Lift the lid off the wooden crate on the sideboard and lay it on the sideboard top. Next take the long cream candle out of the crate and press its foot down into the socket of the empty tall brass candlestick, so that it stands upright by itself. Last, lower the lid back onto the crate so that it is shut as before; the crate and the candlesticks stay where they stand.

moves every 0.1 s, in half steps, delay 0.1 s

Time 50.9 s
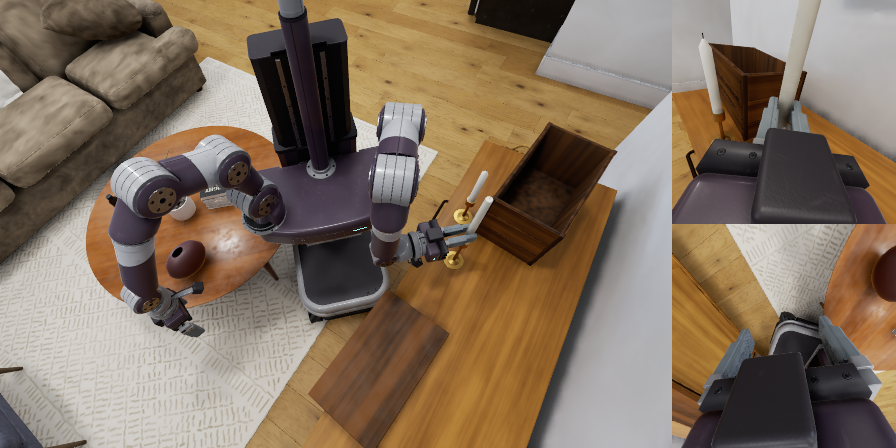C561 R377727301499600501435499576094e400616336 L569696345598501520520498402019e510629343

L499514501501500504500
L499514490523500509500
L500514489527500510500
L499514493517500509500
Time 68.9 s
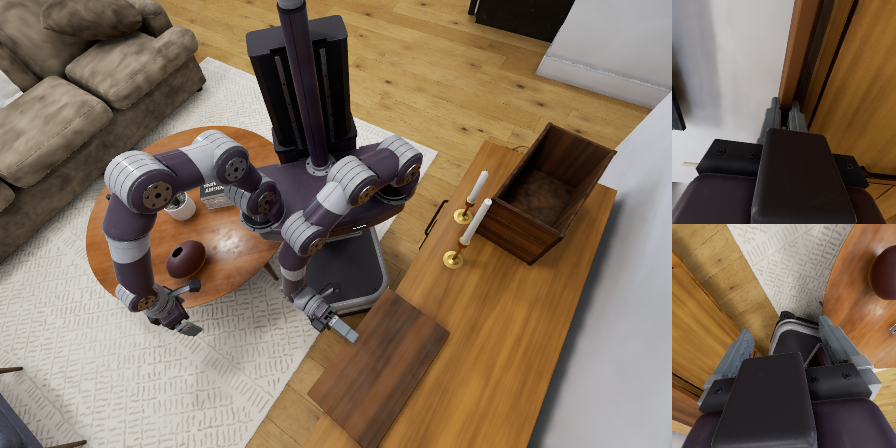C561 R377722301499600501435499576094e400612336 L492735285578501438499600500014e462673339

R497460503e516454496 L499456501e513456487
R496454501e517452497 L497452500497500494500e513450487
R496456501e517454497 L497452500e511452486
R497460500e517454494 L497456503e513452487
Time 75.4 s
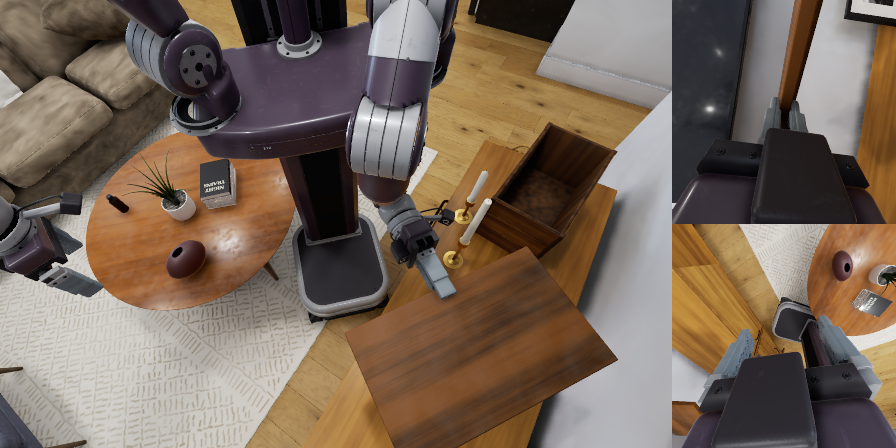C561 R377628301499600501435499576094e399516337 L535641288537500407500600500014e502577324

L524498513497506500500e606494499
L523498514497504500500e600492508
L520498514496504499500e593492515
L518498516496504499500e590490518
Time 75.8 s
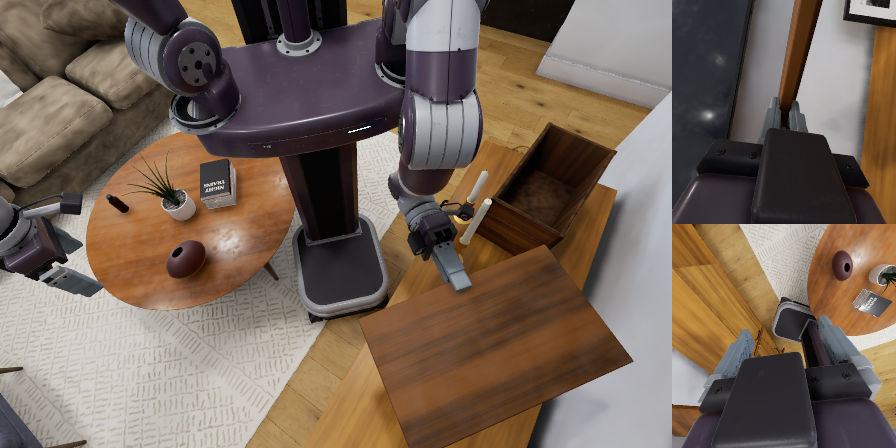C561 R377628301499600501435499576094e399516336 L541641290531500405500600500014e518577326

L518494516496504499500e587488523
L518492516496504499500e585488523
Re524498493 L518494516496504499500e582488526
L518494516494502500500e575490530
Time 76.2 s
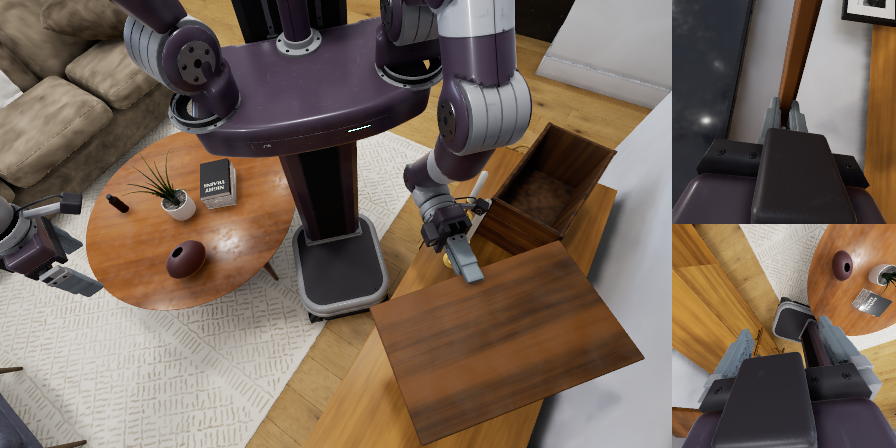C561 R377628301500600501435499576094e399516336 L547641294526501403500600501014e531576331

L518496519496502501500e569488536
L517498520497502500500e566488539
L518496521497502497500e560488541
L518496521497502500500
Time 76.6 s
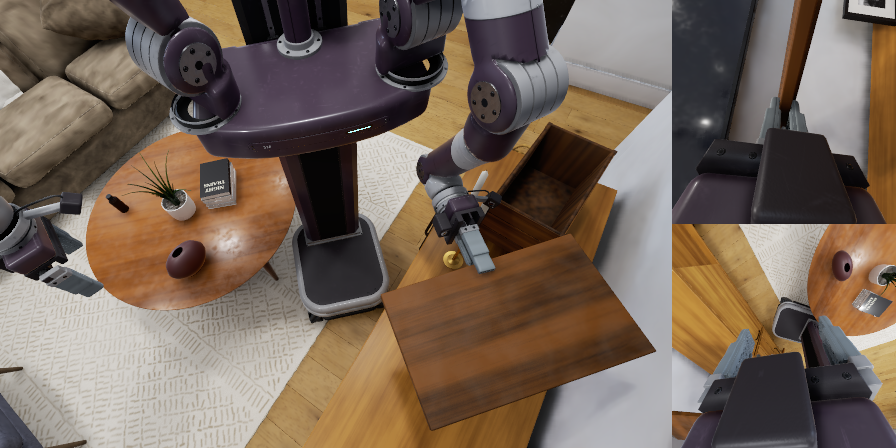C561 R377628301499600501435499576094e399516336 L552640298522500402500600500014e542575339

L517496523
L517496523497500500500
L515494524
L518492527
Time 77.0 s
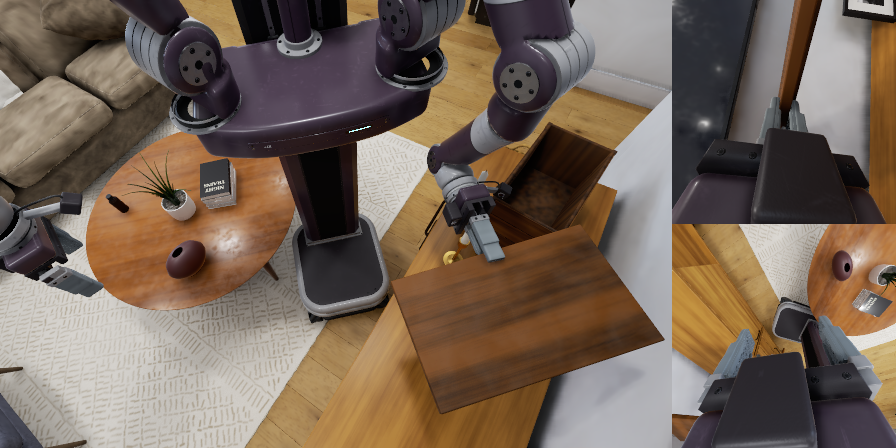C561 R377628301499600501435499576094e399516336 L557639303520500402500600500014e554574349

L518494530
L520492531496496499500
L520492534e541492530
Re521492490 L520492534497496500500e539490531
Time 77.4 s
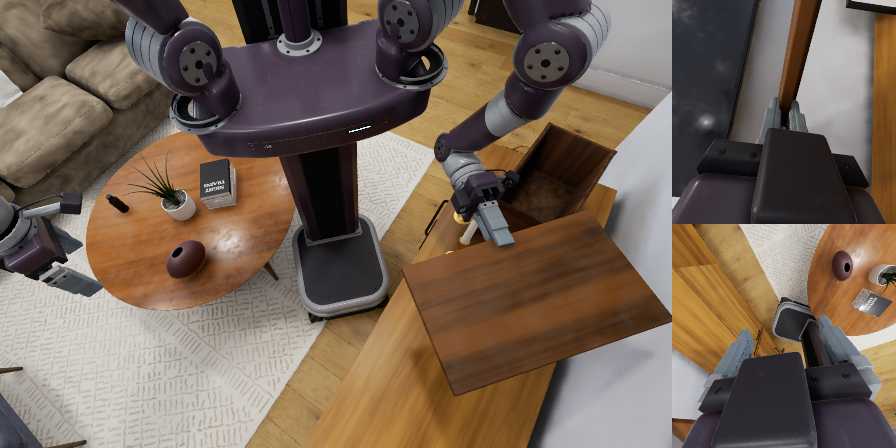C561 R377628301499600501435499576094e399516336 L562637310521500402500600500014e562573359

Re523494492 L520492534497494500500e531490531
L521492538496492499500
L524494541496490499500
L525494543497488500500
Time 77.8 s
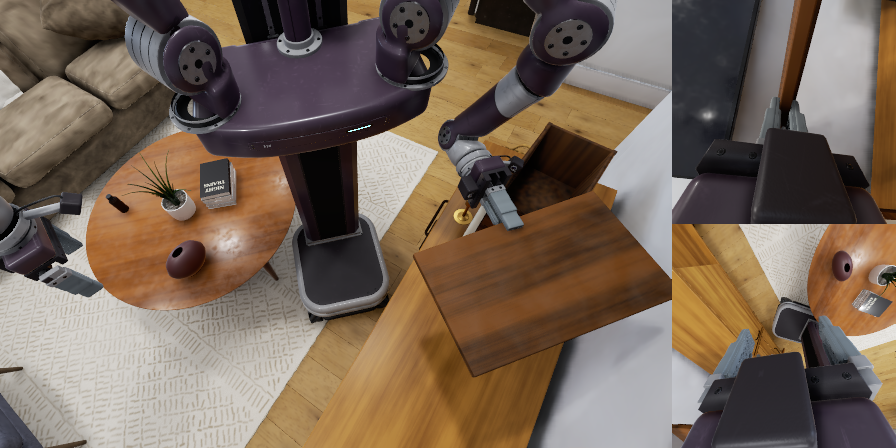C561 R377628301499600501435499576094e399516336 L566636316525499403500600499014e566572367

L527494544499488499500
L528496545499486499500
L531500548497484500500
L534506551496484499500
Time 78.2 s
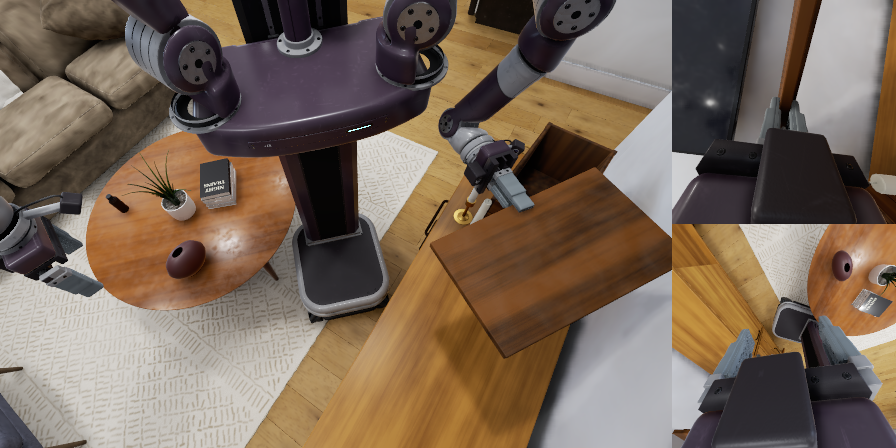C561 R377628301499600501435499576094e399516336 L573635325535500406500600500014e569571378

L539512554497482497500
L542516557499482499500
L543518556497482500500
L546522558497480500500
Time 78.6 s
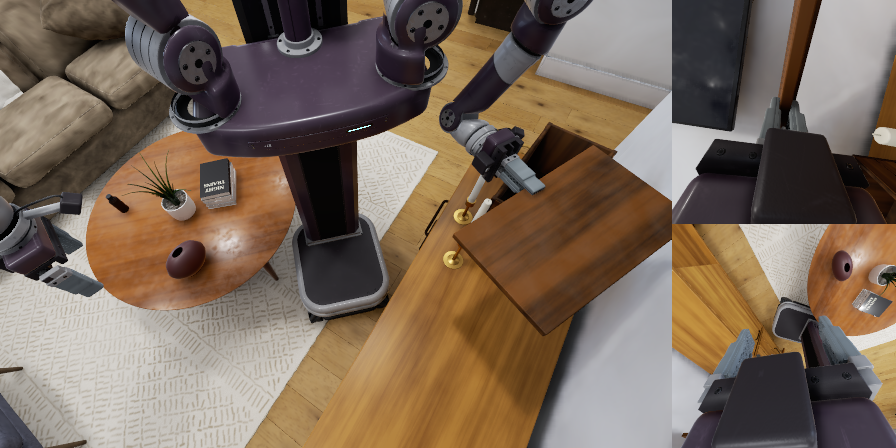C561 R377628301499600501435499576094e399516336 L582638336547499412500600500014e570573391

L550528563499478499500
L559536568499478499500
L563542573499478499500
L560546575499480499500
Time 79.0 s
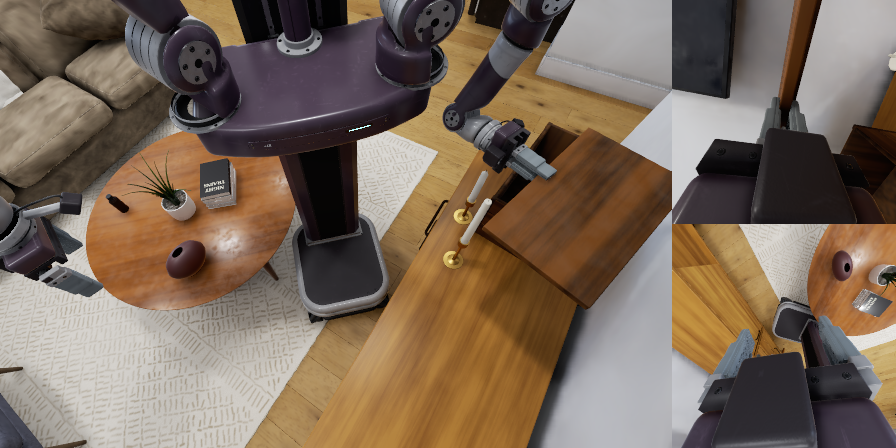C561 R377628301499600501435499576094e399516336 L597646352562499422500600499014e570580405

L557550578499480499500
L552552581499482499500
L543556581499486499500
L535558581499490499500
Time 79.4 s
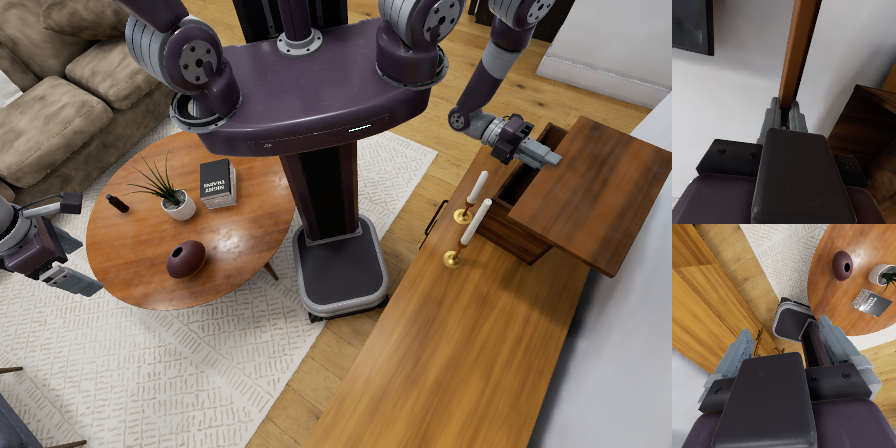C561 R377628301499600501435499576094e399516336 L608657367570499429500600499014e568588412

L526560581500490500500
L518564581
L511564579499494499500
L506560575
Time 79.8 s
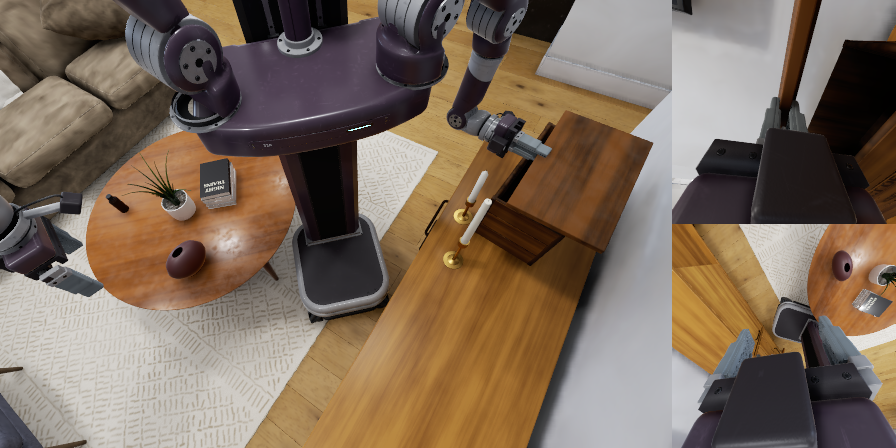C561 R377628301499600501435499576094e399517336 L613671384574499432500600499014e564601422

L504554566499494499500
L501546555
L500538545500496497500
L500530534
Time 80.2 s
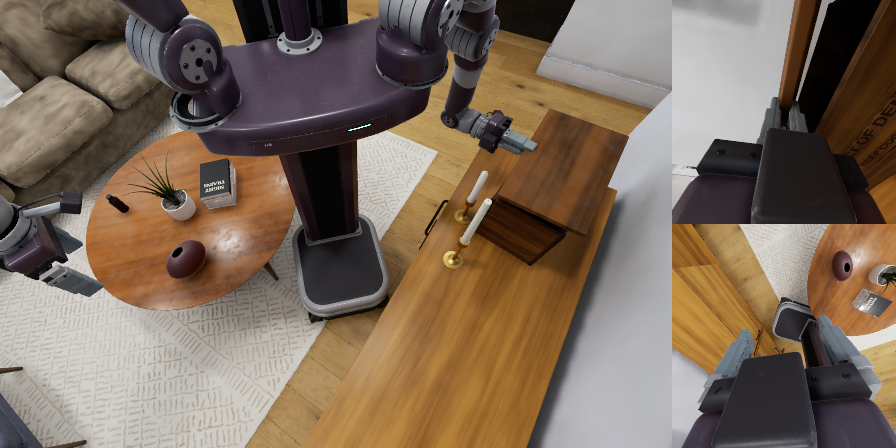C561 R377628301499600501435499576094e399517336 L614683399575500434500600499014e555618428

L498522524
L498512516
hold
hold
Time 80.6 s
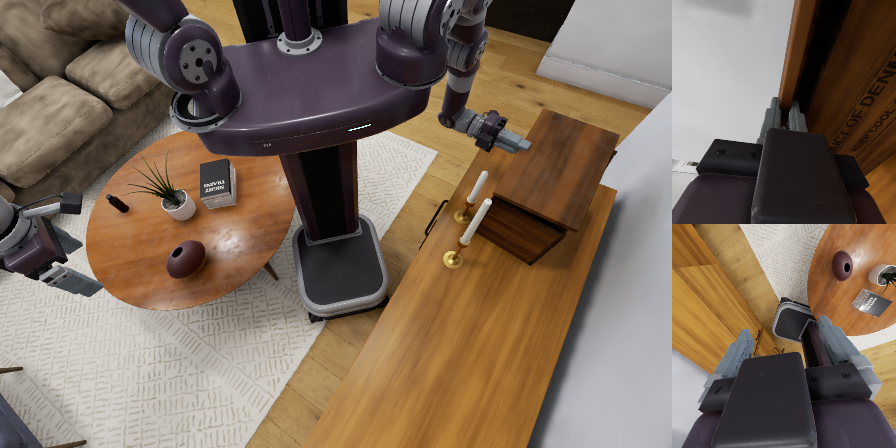C561 R377628301499600501435499576094e399517336 L614687403576500435500600500014e553622428

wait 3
L497496503
hold
L496496504
hold
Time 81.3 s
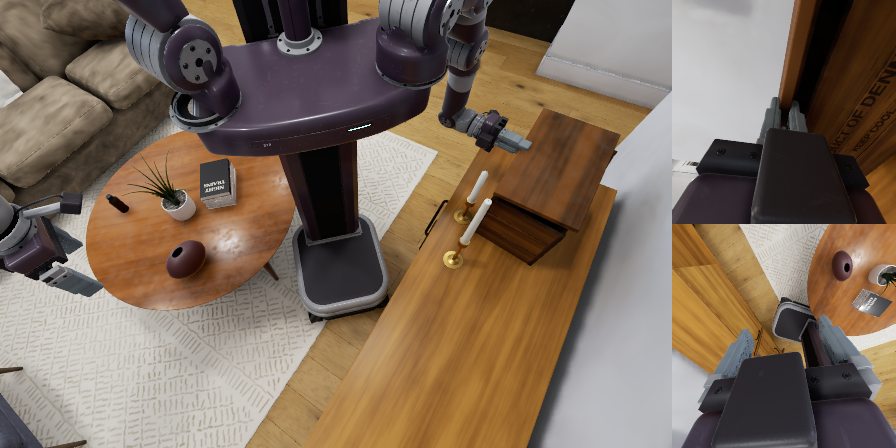C561 R377628301499600501435499576094e399517336 L614686403576500435500600500014e554621428

hold
L499500504499502499500
L499502504499504499500
L497502506501506499500
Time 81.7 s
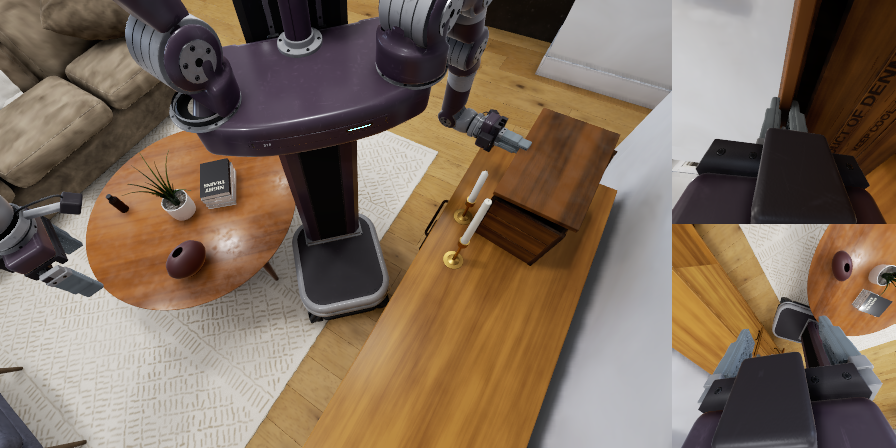C561 R377628301499600501435499576094e399517336 L614686403576500435499600500014e554621428

L497504506501506499500
L500502508501506499500
L499502507501506499500
L497502506501504499500
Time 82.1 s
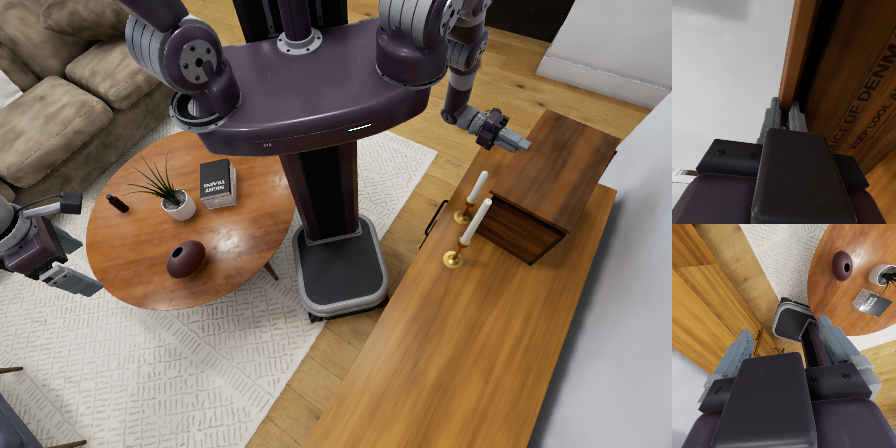C561 R377628301499600501435499576094e399517336 L614688404572503431498600502014e554622429

L497502503
L499500504499502499500
L497498503
hold
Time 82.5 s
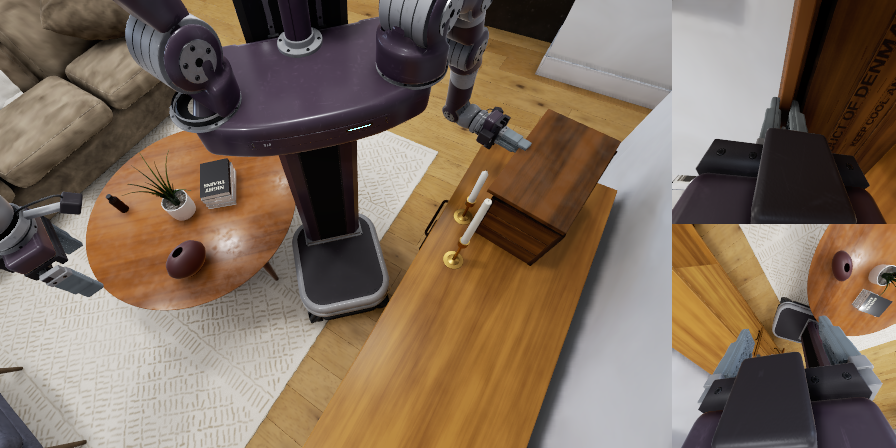C561 R377628301499600501435499576094e399517336 L615688404570505429498600504014e554622429

hold
hold
L497502503
L497506503
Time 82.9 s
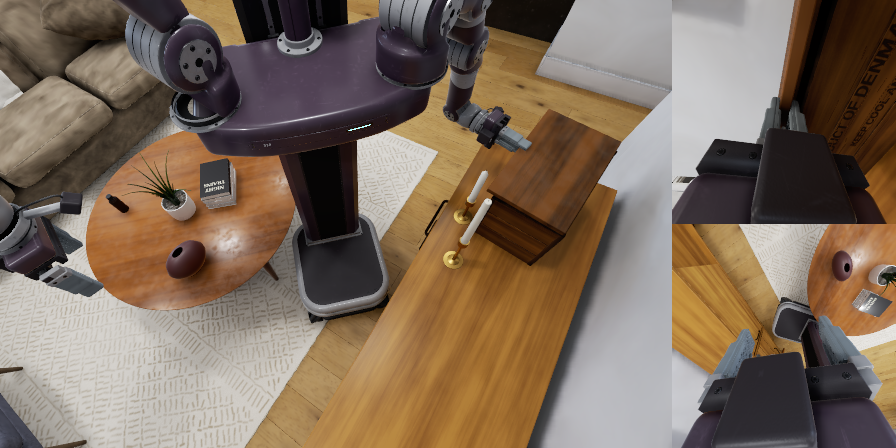C561 R377628301499600501435499576094e399517336 L615688404570505429498600504014e554622429

L497506503
L496506501
L494506503
L496504504
